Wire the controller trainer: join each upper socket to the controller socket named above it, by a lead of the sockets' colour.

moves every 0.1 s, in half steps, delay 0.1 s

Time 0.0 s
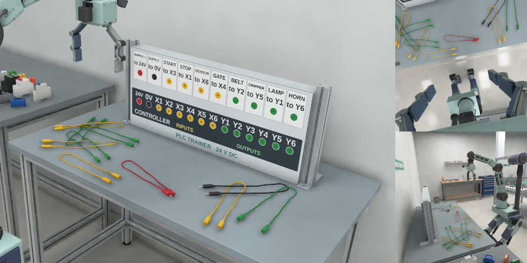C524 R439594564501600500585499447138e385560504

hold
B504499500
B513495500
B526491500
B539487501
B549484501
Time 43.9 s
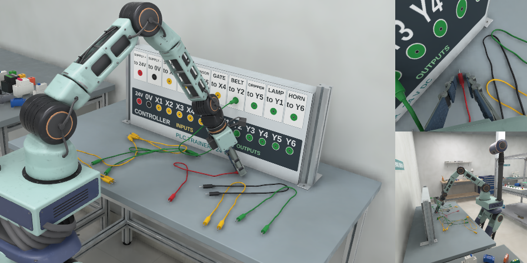C524 R548692610547586517534500406027e466563573

hold
R500504500500500500490
R500504500500500500490
R500504500500500500490
R500504500500500500483
hold
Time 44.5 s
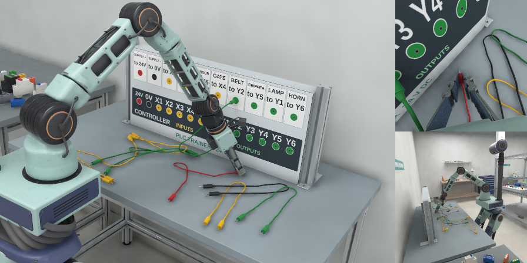C524 R548692610547586517534500406013e466563573

hold
hold
hold
hold
hold
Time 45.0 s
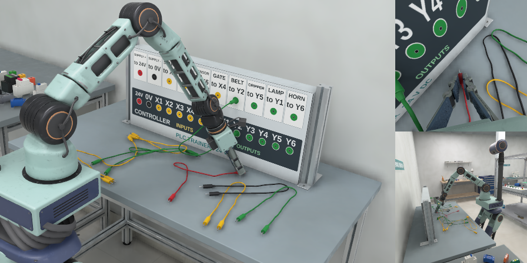C524 R548692610547586517534500406011e466563573

R498492500
R496470498
R486452478
R469448450500498500500
R449456432500494500500
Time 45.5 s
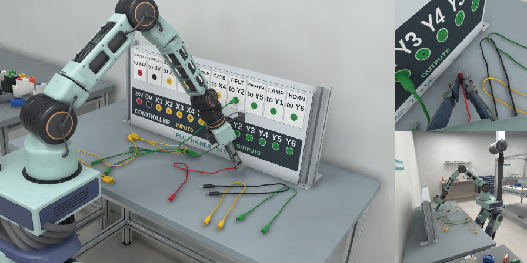C524 R546685607547586517534500406011e464558570

R434464428500492502500
R420472439500490502500
R410474462500488502500
R399474486498488500500
R396474508498488500500
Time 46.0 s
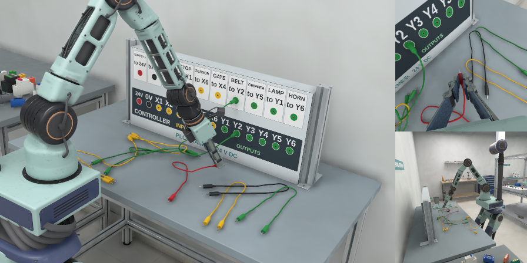C524 R526676592546586522542501409011e452543558

R399476525498488502500
R403476535500488502500
R402478543500486500500
R404478547500486500500
R406480552500488500500
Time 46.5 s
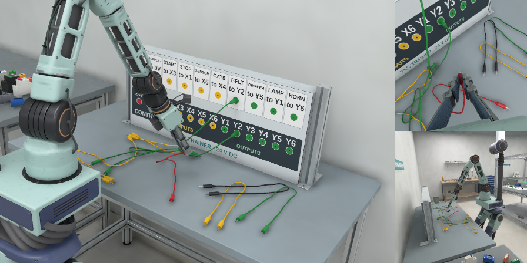C524 R498669600543586527553500415011e430535557

R407482554500488502500
R409484558500486502500
R411486560500486500500
R412490562500486500500
R412492566500486500500
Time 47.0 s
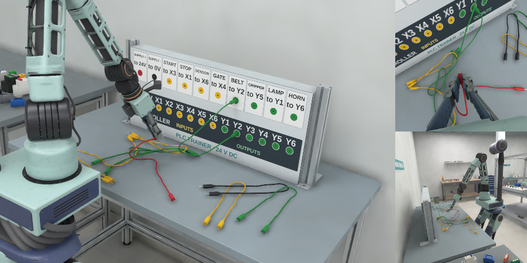C524 R474665615539586532563500422011e411534556

R416492569500486500500
R421494574500488500500e469510511
R426498582502486502500e480512518
R436500587502486500500e485516528
R441500594502486500500e490518535
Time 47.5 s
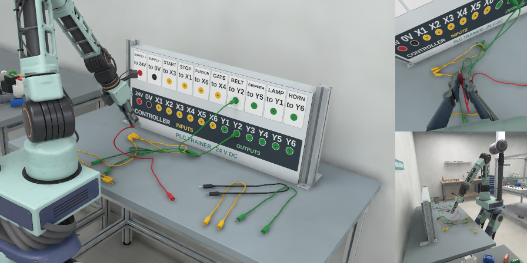C524 R453663635535586536572500430011e399537559

R451502597500486500500e497522544
R461504598500486502500e505526549
R470504603502486502500e512530552
R478504606502488500500e516534554
R488504607502490500500e519538559
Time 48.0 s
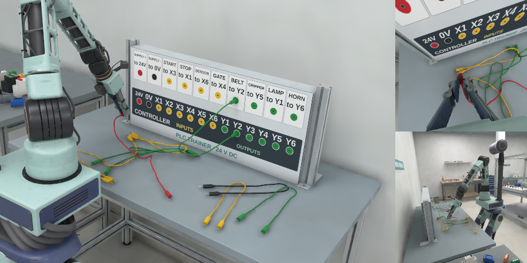C524 R441664662531586540579500439011e398543571

R501504599
R514502586502496500500
R521502563
R519500542
R515498524
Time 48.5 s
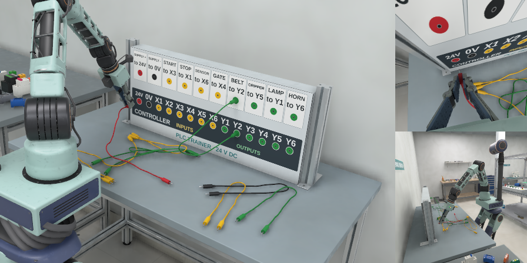C524 R443665685529586541582500442011e403554586

R507500509
R504500502
hold
hold
hold
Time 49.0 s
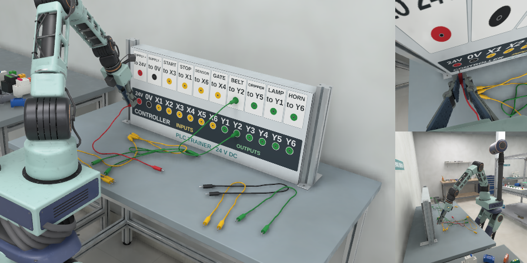C524 R444665687529586542582500442011e405556588

hold
R500498502
R501496506
R503496508
R505498511
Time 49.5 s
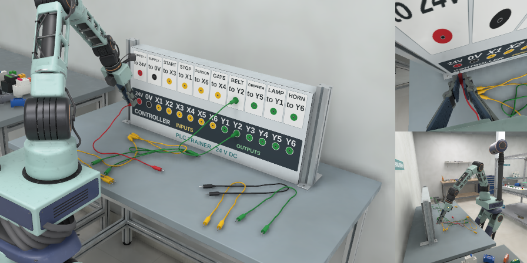C524 R445665688529586541582500442011e405556588

R507500511
R507502509
R507500509
R507500509
R507500511
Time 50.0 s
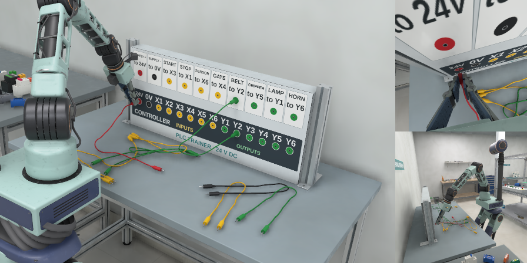C524 R446665691529586541582500443011e406557589

R507498509502500500500
R505498507
hold
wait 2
R506498505
R509498511
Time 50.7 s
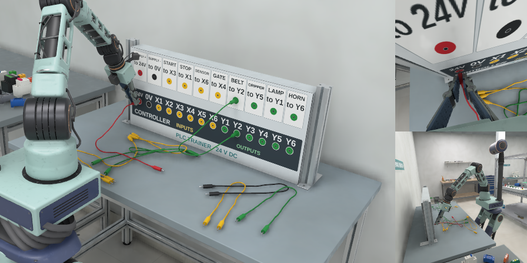C524 R447665692529587541582500443011e408558590

R510498515
R512498515
R514498518
R516498520
R516498520
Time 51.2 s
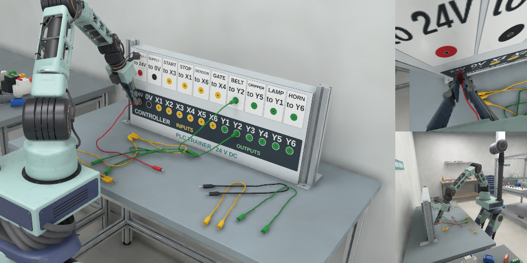C524 R447665693528587540582500443011e409559591

R514498518
R510498515504500498500
R507498509
R504498504
R504498502502500498500
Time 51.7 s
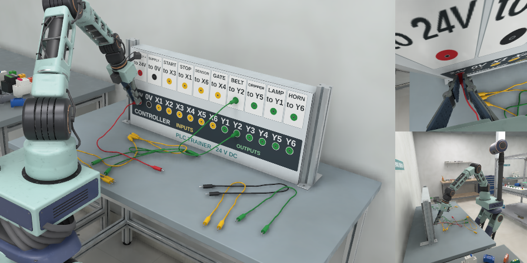C524 R448665693528587540582500443011e409559592

hold
hold
R500500500500500500500
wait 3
R500500500500500500516
hold
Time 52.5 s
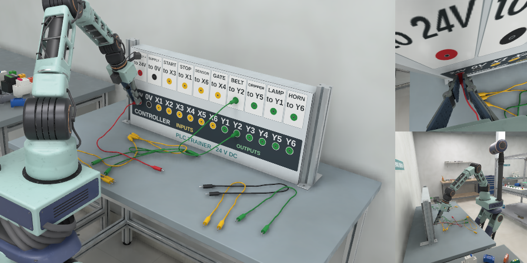C524 R448665693528587541582500443011e409559591

hold
hold
R498496498
R495478491502500498500
R492460479502502498500
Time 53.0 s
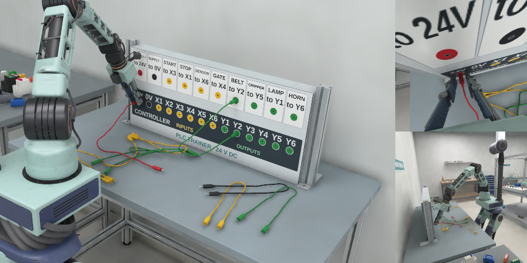C524 R448664693528587541582500443027e409559591

R491450457500512500500
R495452439498522500500
R502472432500530500500
R512496429500536500500
R520512434498536500500
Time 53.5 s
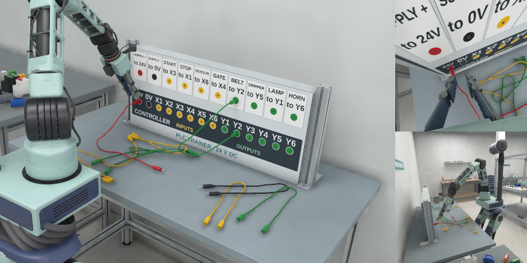C524 R447654679535586536571501429027e402550581

R521516436498536500500
R524518434498538498500
R524518434498538498500
R521518440498536500500
R523520436498538500500
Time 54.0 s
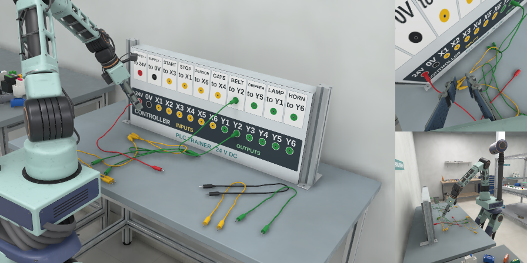C524 R453658661545586522543500410027e393549578

R523520436500538500500
R523520438500536500500
R525522436498538500500
R525520438498538500500
R525520436498538500500
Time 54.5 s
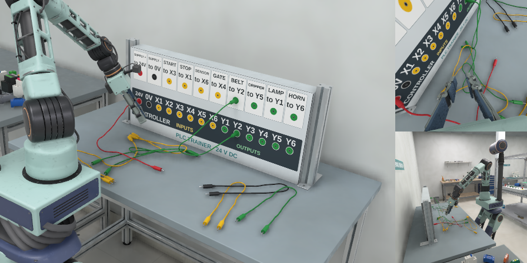C524 R460664644550586505509500400027e388552579

R525520438498536500500
R525522438498536500500
R525522440500536498500
R525522438500536498500
R527524439498536500500
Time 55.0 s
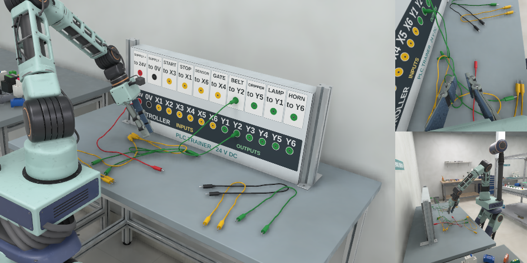C524 R467669628549586488475500403027e387555582

R529530437498536502500
R529538437500532500500
R526548447500522500500
R520554462500512500500
R514546479
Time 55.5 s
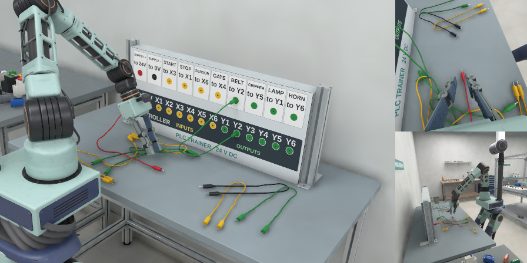C524 R474680612544586475450500413027e391560588

R507530493
R502516498
hold
hold
R500502500
R502514504500498500500
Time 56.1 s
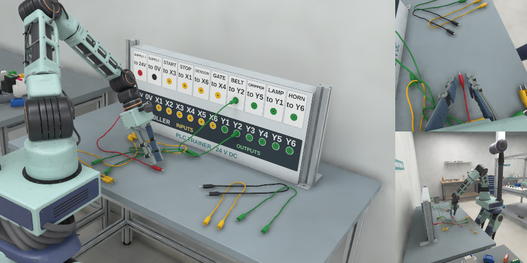C524 R476686610544586474450500414027e393564592

R501526506
R499526506502498502500
R500522502
R502514500
R500508500
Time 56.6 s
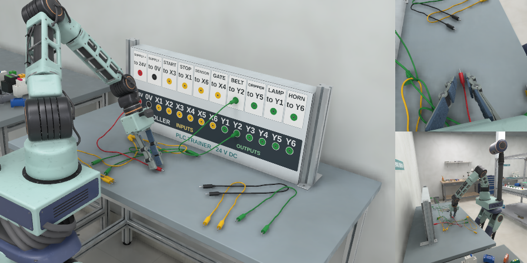C524 R476691611543587475451500413027e394567595

hold
R498504500
hold
hold
R500504502498500500490
R500504502498500500490
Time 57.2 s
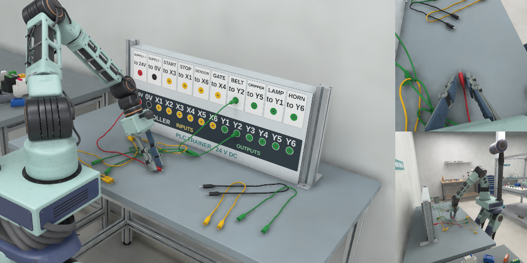C524 R476692611543587476451500413027e394568595

R500504500500500500490
R498504496500500500480
hold
hold
R500502500
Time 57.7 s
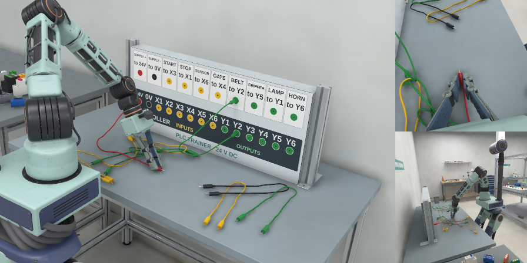C524 R476692611544586476451501413012e394568595

hold
hold
hold
R498490500
R498470502
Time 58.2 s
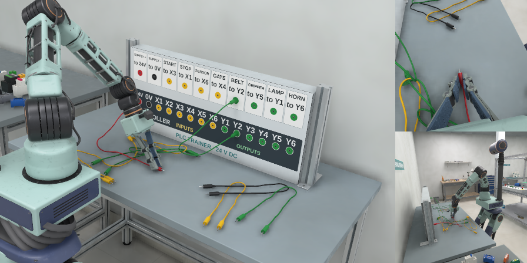C524 R476692611544586475451500413011e394568595

R492448513500494500500
R480434530500486500500
R471434545498476500500
R468442551498468500500
R468456551498464500500
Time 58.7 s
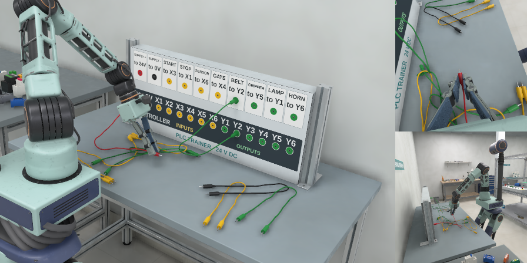C524 R472678617546587480460500408011e390560587

R468460553500464500500
R468462551500464500500
R468460553500462500500
R468462553500464500500
R468462555500464500500
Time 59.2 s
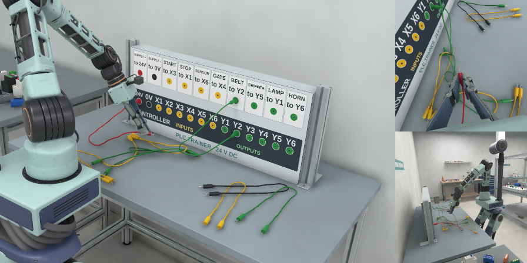C524 R463667631550586496493500400011e387552578

R468462553502464500500
R468462553502462500500
R468462553500462500500
R470462555500464500500
R470462555500464500500
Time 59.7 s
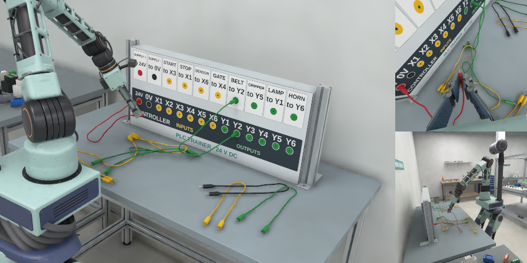C524 R454656645549586513527500404011e389546571

R470464553500464500500
R470462555502462500500
R472462555502462500500
R472462555502464500500
R474462555500464500500
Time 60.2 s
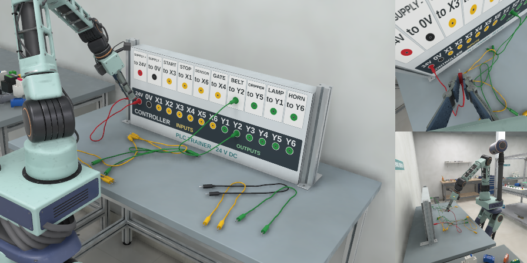C524 R446646660542586529558500419011e394542567

R475462560500464500500
R480462568502464500500
R492468572502472500500
R510478572500484502500
R521490561500492502500
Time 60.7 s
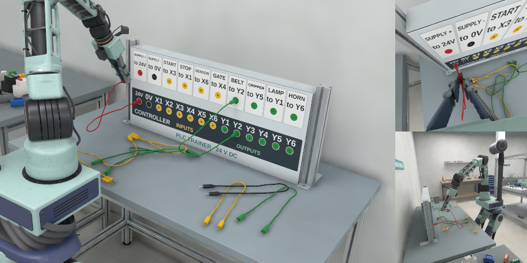C524 R440636677531586541580499440011e402541569

R522498541
R514498522
R507500509
hold
R500500500
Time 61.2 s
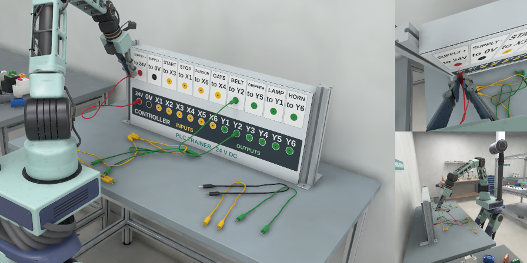C524 R445635687529586541582500443011e406546577

hold
hold
hold
hold
hold
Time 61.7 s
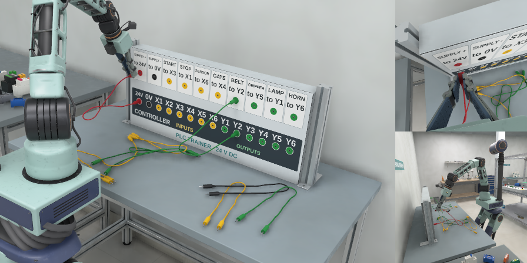C524 R445635687529586542582500443011e406546577

hold
hold
R502498502
R503496506
R505496509
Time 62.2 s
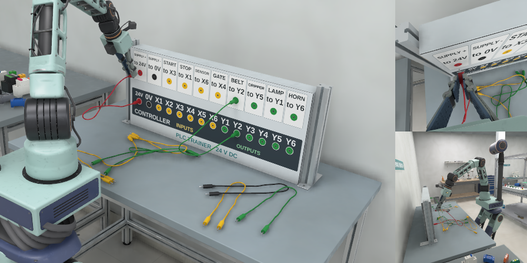C524 R445635687529586542582500443011e406546577

R507500511
R507500511
R507500509
R507500509
R507500509
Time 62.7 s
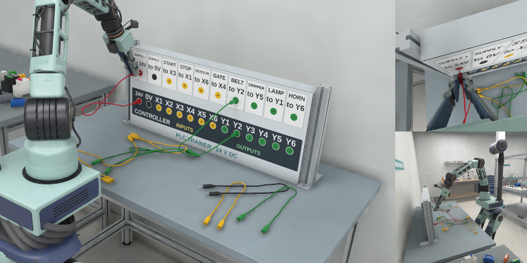C524 R446634690529586541582500443011e407547579

R507498511
R505498507502500498500
hold
hold
R505498509
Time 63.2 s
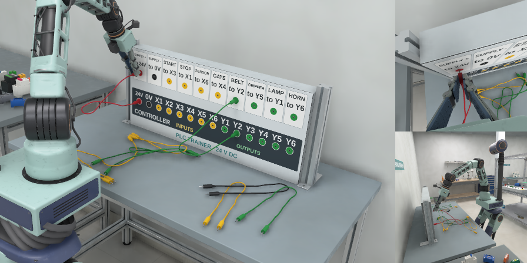C524 R447635691529587541582499443011e407548580

R509498513
R510498517
R512498517
R514498520
R516498522
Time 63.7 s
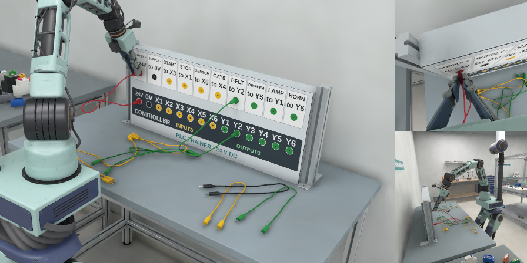C524 R448635692529587540582499443011e408550582

R516498522504500498500
R516498522
R514498518504500498500
R509498511
R505498507
